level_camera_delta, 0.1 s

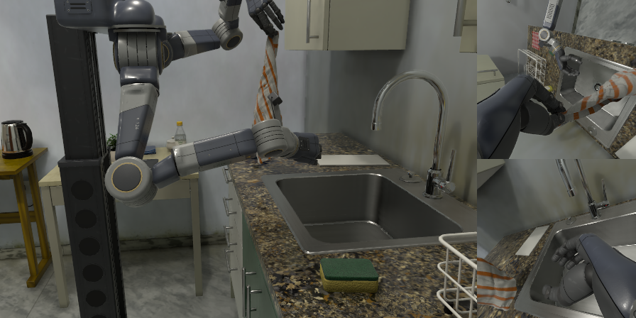R 152 262 1026, -11 42 90, 99 0 12, 43, tips 15 18 125, 21 76 126, 4 76 126, -12 76 121, -28 79 109. L 101 -43 1225, 59 79 14, 17 -29 94, 0, tips 15 -41 124, 22 -50 126, 8 -48 125, -13 -46 122, -27 -49 109. Base. Camera 1334, 0 27 96, 100 1 0

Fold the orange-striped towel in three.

R500500500500500500501t500500500i500500500r500500500l500500500 L498500500511515497500t505468483i497520490m497510494r500499500l500500500 B500500500
